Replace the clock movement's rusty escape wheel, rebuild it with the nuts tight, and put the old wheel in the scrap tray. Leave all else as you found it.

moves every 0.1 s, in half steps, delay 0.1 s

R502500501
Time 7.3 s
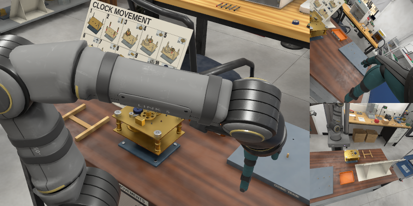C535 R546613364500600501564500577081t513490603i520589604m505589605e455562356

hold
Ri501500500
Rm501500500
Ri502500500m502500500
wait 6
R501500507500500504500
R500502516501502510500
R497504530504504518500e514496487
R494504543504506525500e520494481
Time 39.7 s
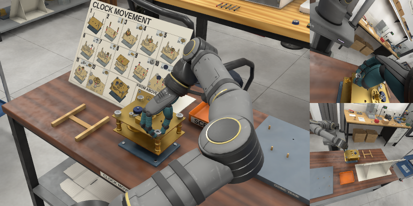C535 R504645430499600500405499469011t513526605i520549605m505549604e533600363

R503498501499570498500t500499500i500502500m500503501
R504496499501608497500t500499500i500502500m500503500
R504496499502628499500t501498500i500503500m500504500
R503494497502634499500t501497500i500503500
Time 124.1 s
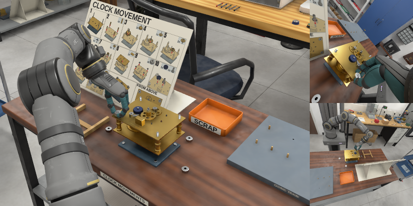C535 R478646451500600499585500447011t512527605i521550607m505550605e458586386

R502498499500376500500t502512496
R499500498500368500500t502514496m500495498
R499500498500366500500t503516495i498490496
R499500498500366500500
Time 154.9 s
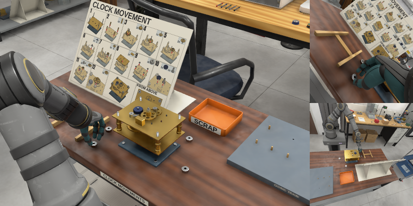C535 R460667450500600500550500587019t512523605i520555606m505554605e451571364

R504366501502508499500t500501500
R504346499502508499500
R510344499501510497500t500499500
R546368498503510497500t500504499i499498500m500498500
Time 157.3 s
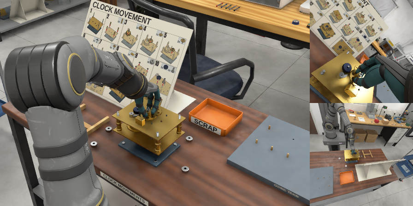C535 R498644449504600505564494577009t513528605i521549605m505549606e467563357

Rt500505498i499499499m500498498
Rt501507498i499498499
Rt501508498i499496499m500496498
Rt500507498
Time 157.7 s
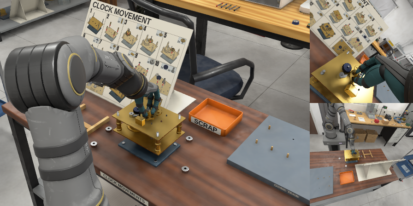C535 R498644449504600505564494577008t513529604i520550605m505549605e467563357

Rt500506498
Rm500497499
hold
hold
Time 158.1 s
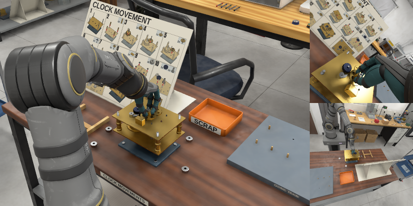C535 R498644449504600505564494577007t513529604i520549605m505548605e467563357

R502482499
R502464499
R502450499
R501446497
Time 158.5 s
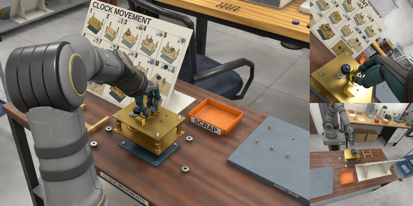C535 R498642449504600505564494577007t513529604i520549605m505548605e469563355

R495446491500506500500
R485450480500518500500
R458464448498538501500
R435484420500558500500
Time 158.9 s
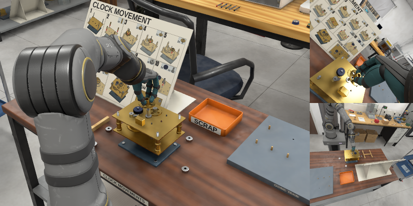C535 R497633448504600505566494574007t513529604i520549605m505548605e473561351

R423516405499574498500
R427550410501584497500
R449594439499586498500
R473630467497582499500
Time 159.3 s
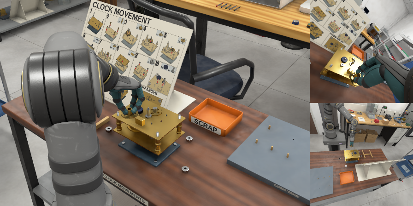C535 R485634434505600503589494544007t513529604i520549605m505548605e475560346

R492648488498578501500
R501644497500570500500
R504618499500554500500
R504588499500536500500
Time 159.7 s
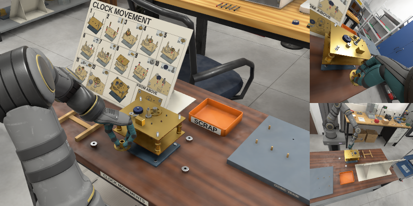C535 R482660430507600500600493495007t513529604i520549605m505548605e451572365

R503560497501518502500
R501544497
R502526499
Rt499506499i500496499
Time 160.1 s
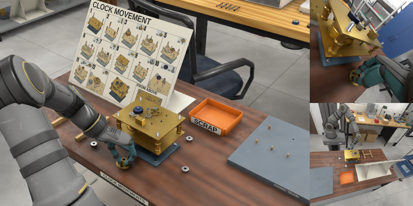C535 R482670430506600499598494483007t513529604i520549605m505548605e448576370

hold
hold
hold
hold
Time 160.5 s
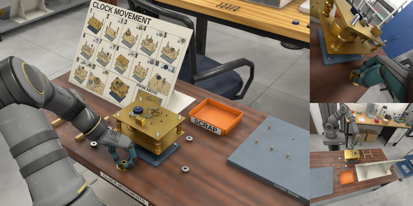C535 R482671430506600499598494483007t512529605i520549605m505548605e447577370

Rt500503499i500499500m500499500
Rt500499500i500501500m500499500
Rm500501500
R502496499t500498500i500502500m500502500
